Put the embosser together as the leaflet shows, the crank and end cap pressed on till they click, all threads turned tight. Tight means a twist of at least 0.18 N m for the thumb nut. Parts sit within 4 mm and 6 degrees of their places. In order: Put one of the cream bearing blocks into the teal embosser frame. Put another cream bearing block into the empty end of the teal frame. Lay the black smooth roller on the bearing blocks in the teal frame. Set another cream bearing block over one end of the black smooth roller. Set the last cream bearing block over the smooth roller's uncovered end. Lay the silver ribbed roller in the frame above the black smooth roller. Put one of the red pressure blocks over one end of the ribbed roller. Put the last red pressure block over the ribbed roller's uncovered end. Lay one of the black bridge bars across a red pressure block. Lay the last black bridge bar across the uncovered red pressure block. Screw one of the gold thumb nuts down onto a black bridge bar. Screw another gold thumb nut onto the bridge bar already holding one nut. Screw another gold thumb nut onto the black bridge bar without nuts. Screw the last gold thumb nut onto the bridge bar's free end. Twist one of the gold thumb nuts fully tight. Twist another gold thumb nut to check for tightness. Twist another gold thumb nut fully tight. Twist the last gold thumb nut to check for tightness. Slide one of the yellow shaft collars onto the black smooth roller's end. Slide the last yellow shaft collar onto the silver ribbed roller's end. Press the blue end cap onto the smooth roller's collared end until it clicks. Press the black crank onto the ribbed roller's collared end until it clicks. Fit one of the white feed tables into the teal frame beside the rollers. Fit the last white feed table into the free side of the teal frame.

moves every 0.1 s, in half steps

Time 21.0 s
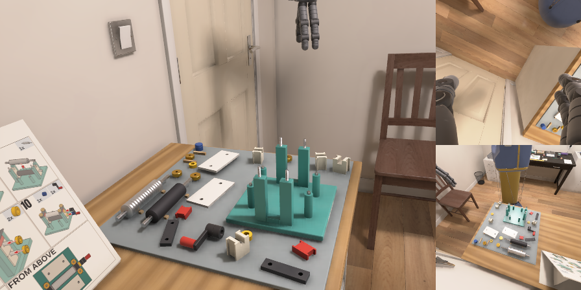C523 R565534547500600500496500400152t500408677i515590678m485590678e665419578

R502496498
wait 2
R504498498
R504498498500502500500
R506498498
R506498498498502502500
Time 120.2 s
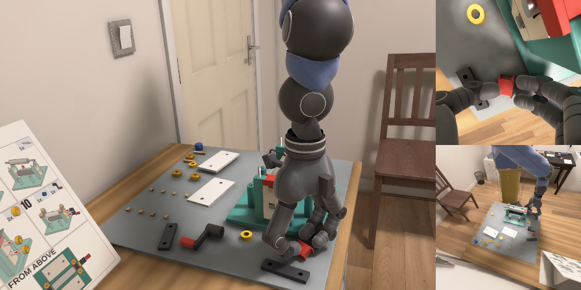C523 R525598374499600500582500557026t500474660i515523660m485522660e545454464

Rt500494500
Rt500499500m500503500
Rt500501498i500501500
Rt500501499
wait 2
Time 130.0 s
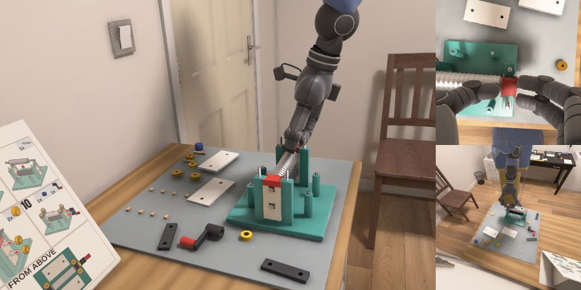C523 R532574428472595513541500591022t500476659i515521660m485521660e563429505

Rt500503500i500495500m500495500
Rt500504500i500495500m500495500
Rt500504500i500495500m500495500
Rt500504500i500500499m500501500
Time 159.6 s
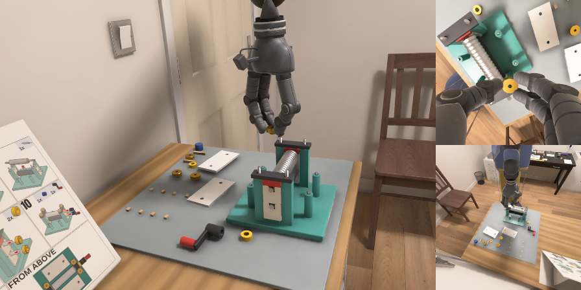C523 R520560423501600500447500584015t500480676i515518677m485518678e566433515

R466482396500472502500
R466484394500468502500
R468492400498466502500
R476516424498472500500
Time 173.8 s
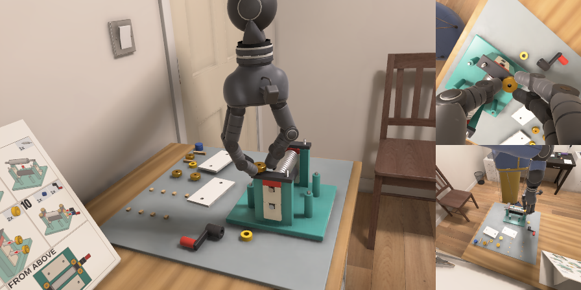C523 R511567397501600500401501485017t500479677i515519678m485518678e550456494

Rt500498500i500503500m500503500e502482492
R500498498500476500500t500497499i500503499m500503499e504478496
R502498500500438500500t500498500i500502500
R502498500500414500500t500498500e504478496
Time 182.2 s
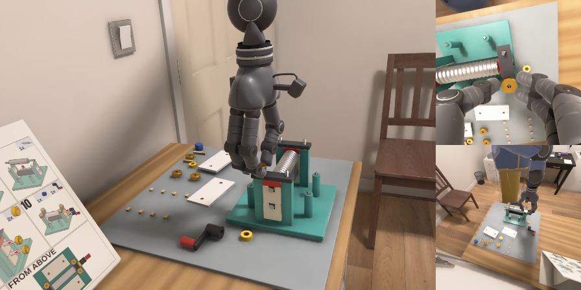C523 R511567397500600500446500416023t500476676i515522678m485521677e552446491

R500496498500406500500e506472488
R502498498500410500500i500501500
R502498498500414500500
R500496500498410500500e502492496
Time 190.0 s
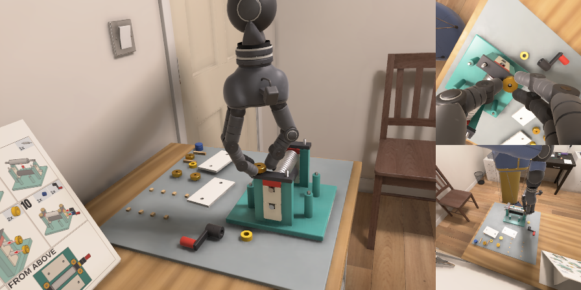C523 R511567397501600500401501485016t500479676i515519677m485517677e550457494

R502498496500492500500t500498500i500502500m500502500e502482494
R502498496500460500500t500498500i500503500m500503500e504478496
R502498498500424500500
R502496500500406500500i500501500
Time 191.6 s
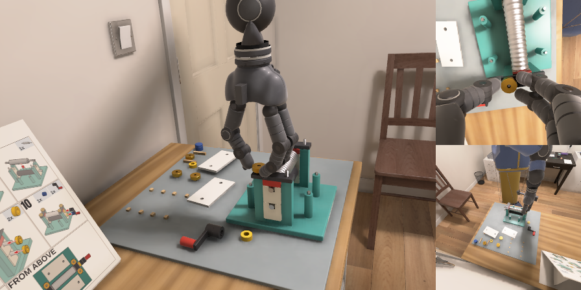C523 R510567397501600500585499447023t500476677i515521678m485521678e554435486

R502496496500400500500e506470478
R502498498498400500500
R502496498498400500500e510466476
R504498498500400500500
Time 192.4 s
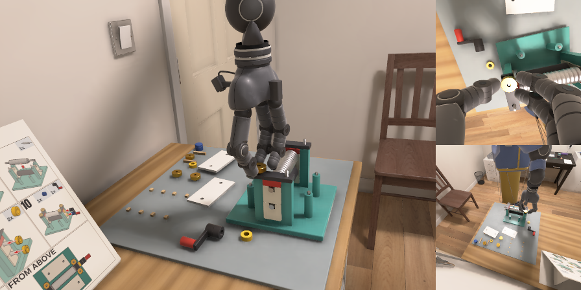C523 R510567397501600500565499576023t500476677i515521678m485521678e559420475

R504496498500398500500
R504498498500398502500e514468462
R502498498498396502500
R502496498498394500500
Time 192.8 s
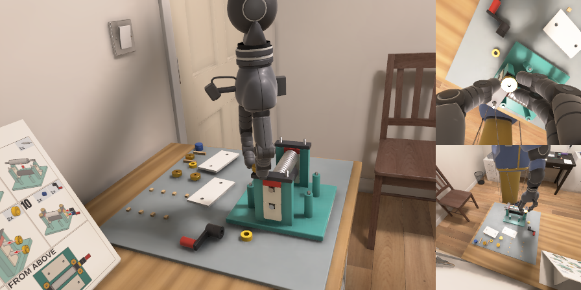C523 R510567396500600500483500599023t500476677i515521678m485521678e562412467

R504496500500396500500i500501500m500501500e516470458
R504498500500396500500t500499500
R502496498498404500500
R502496498498442500500
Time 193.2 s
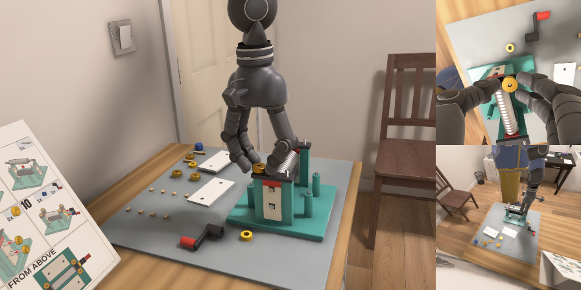C523 R511567397501600500420500560024t500476677i515522678m485522678e566405459

hold
hold
hold
Rt500505500i500496501m500496501
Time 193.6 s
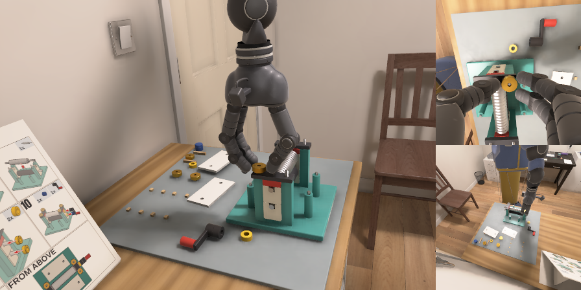C523 R511567397501600500415501553024t500475677i515522678m485522678e567405458

Re492514508
Rt500505500i500496500m500496500
R502498498500508500500t500499500i500499500m500494500
R502498498502546500500t500501499i500498499m500499499
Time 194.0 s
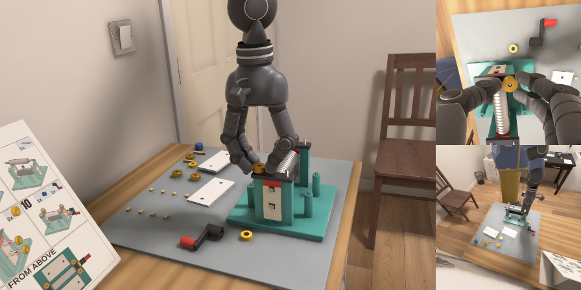C523 R511567397501600500416501554018t500479677i515520679m485519678e566406460

R502500498502586500500t500506498i500495499m500496499
R502500498502602500500t500511496i500492497m500494497
R502498498500604500500t500513496i500490497m500491497
R502498498500604500500e480538536
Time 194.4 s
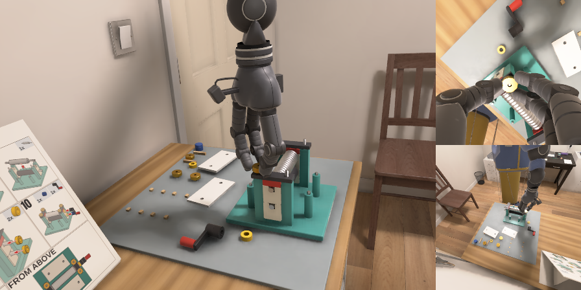C523 R510567396501600500472500596016t500480676i515518678m485518678e562413469

R502498500502602500500i500491497
R502498498502600500500t500512495
R502498498502600500500
R502498500502600498500e482540526
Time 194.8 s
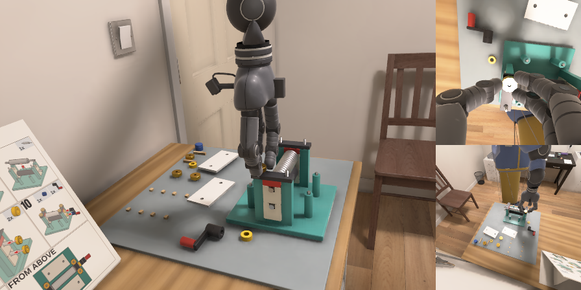C523 R510567396500600500537500593015t500480677i515518678m485517678e559420476

R502498500502602498500
R502498500502602500500
R504498500502600500500e488538522
R504498500502600500500
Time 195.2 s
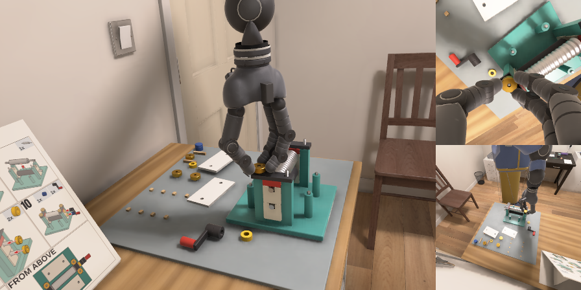C523 R510567397501600500594499533015t500479676i515517678m485517678e556428482

R504498500502600500500
R504498500502600500500e488538522
R504498500502602500500
R506498500502600498500e490536518
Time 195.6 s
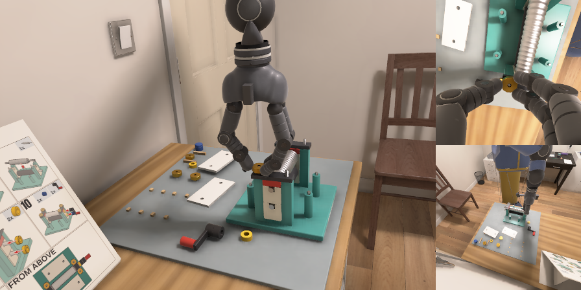C523 R510567397500600500591500459015t500479676i515517678m485517678e554436487

R506498498500600498500
R506498498502600500500
R506498498502598500500e492532510
R506498498500596500500
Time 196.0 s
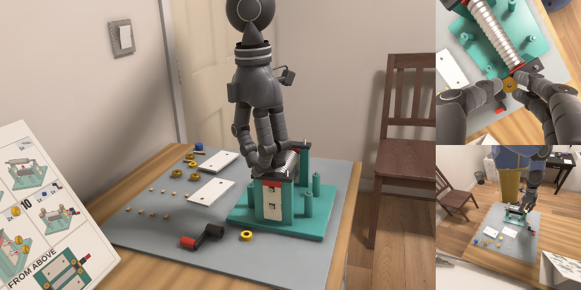C523 R510567397500600500539500408015t500480676i515517678m485517678e552443490

R506496496500596500500
R504498496502596498500e492532506
R504498496502596498500
R504496496500596500500
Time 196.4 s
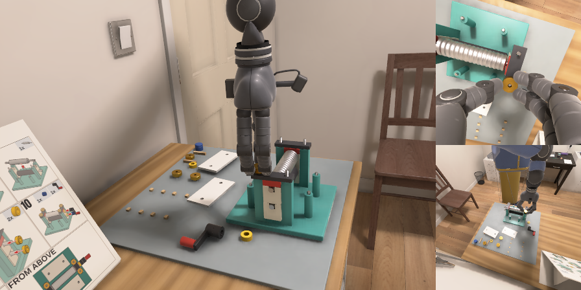C523 R510567397501600500468500405015t500480676i515517678m485518678e551449492

R504498496500598500500t500510497i500494498e494532508
R504498496500596500500t500511496i500493497
R502498494502596500500m500491496
R502498496502596500500t500512496e494528502
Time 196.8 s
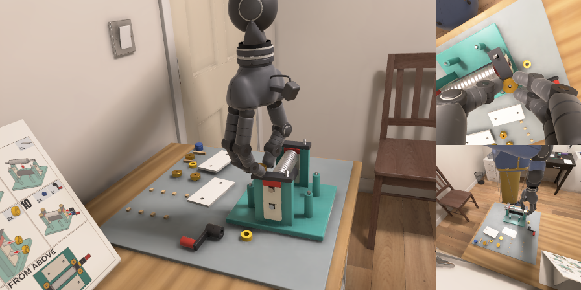C523 R511567397501600500414500450014t500480676i515515677m485519678e550456494

R500498498500582500500i500496499m500488496
R500498500500546500500
R502498500500494500500
hold
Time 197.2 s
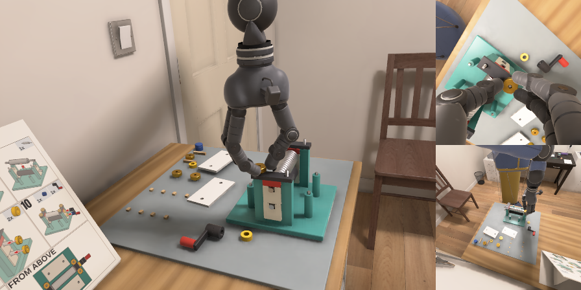C523 R511567397501600500402501480014t500481676i515515677m485520678e550458495

hold
hold
hold
Rt500509497m500489496e500492494
Rt500504499i500498500m500495499e502480492
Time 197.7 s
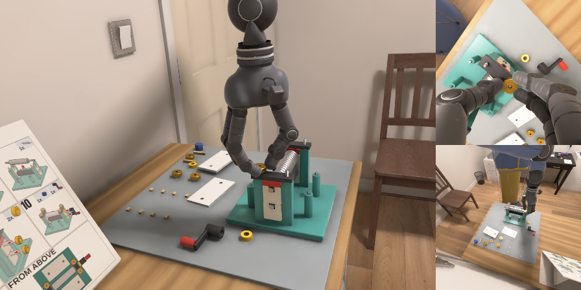C523 R511567397501600500403501477014t500481676i515515678m485519678e550457495

Rt500499500i500501500m500501500e504476494
Rt500498500i500502500m500502500
Rt500497500i500503500m500503500e500492494
Rt500496500i500504500m500504500
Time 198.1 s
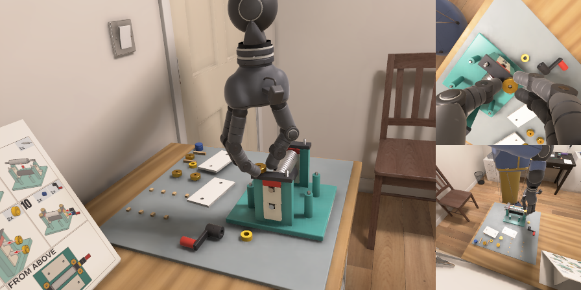C523 R511567397501600500403501477018t500479676i515517678m485521679e550453493

Rt500494500i500509500m500505500
Rt500496500i500509500m500503499
Ri500506500
R502492498500496500500t500499500
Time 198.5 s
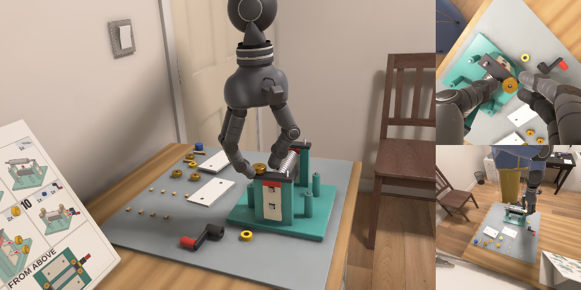C523 R511567397501600500403501477030t500473677i515526678m485526678e551453493

R500466500500486500500t500499500m500501500e512450494
R496444508500474500500e520424494
R486454520500460502500e518446506
R476488534500446502500e510482514
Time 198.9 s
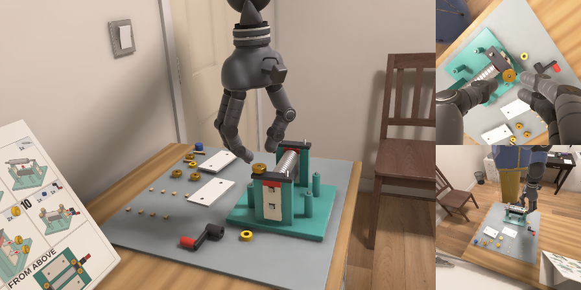C523 R509559399500600500409500459032t500472677i515527678m485526678e554441493

R468514546500438500500e506498518
R464526550500436500500e506500520
R462532552500434500500e504508522
R460534556500434502500e500524526
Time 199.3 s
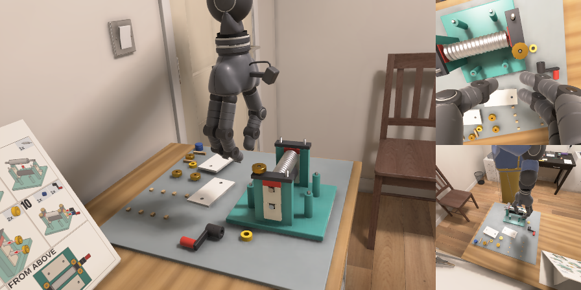C523 R501565410501600500438500421032t500472677i515527678m485526678e555441497

R458538560500434502500e500524524
R458538562500434502500e502514518
R458538560500432502500e500510510
R458536560500432502500e500508508
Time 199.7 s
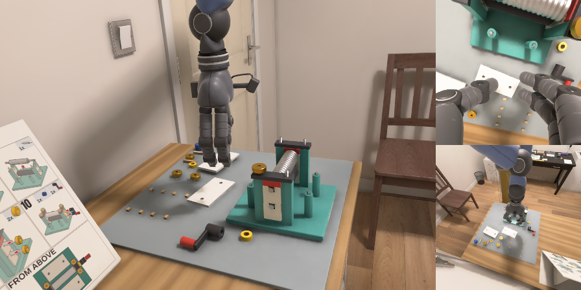C523 R492574424501600499484499401032t500472677i515527678m485526678e556443502

R458538560500434502500e498514508
R458538562500434502500e496540522
R458538562500434502500e492554522
R458538562502434502500e494554522
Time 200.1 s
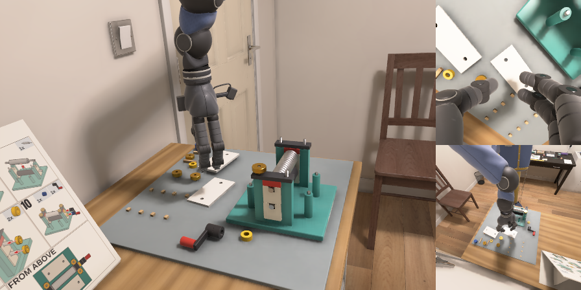C523 R482583438501600499533499406032t500472677i515527678m485526678e556449506

R458536560502432502500e494546514
R462534556500438502500e494542510
R478520532500462502500e496528506
R494504510e496516500
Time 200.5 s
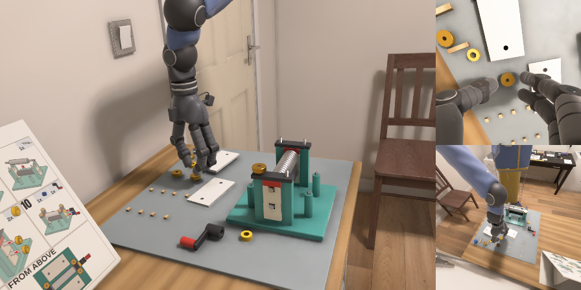C523 R475590449501600499568499426032t500472677i515527678m485526678e555457509

R502496498502498502500
hold
R502500496t500504500i500496500m500496500
R502522496t500505500m500495500
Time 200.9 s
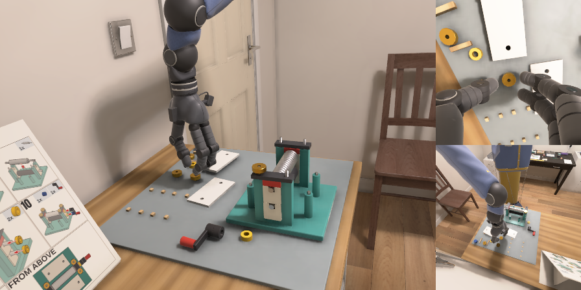C523 R474590449500600500569500428030t500473677i515526678m485526678e555457509

R502542498500500502500t500505500i500496500
R500532498t500505500i500496500m500495500
Rt500502500i500496500m500495500
Rt500499500i500496500m500495500
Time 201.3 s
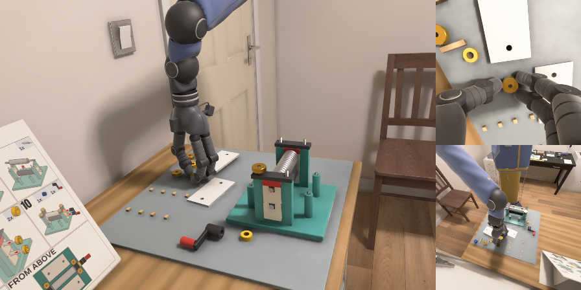C523 R474596449499600500570500428019t500479677i515521678m485520678e554461509

Ri500495500m500501500
Ri500495500m500501500
Ri500495500
Rt500505499i500499499m500496499
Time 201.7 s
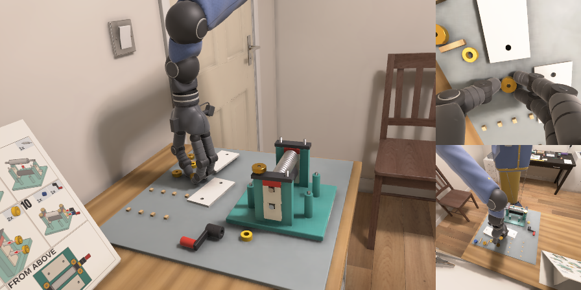C523 R474596449499600500570500428020t500476677i515517678m485520678e554461509

Rt500509497i500496498m500493498
Rt500511496i500494497m500491497
Rt500508497m500493498
hold
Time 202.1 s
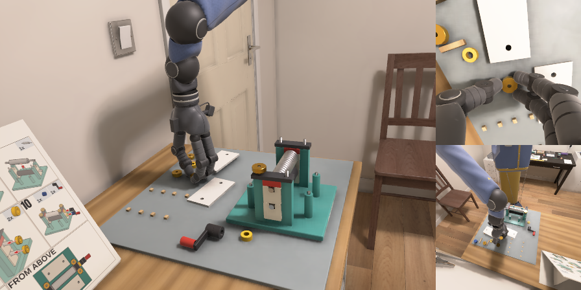C523 R474596449499600500570500428016t500479676i515517678m485518678e554461509

Rt500507498
hold
hold
R504460498502492500500
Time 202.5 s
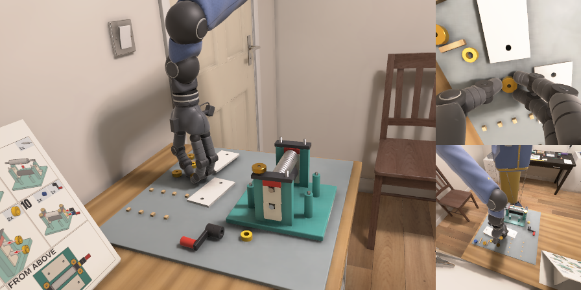C523 R474596449499600500570500428016t500479676i515517678m485517678e554461509

R506424494502484500500
R518408476500470500500t500508497e512438494
R534418462500454500500e510442488
R536440458500442500500e506474496
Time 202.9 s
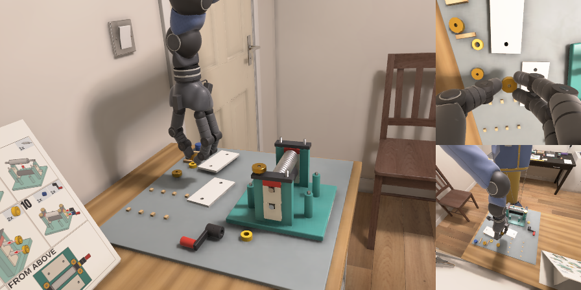C523 R477582446499600500581501441016t500479676i515517678m485517678e557448508

R532464462500436500500t500509497i500493498m500493498e502488496
R532476460500434498500t500510496i500492497m500492497e500480484
R540472450500432498500t500511496m500491497
R552472438500432500500
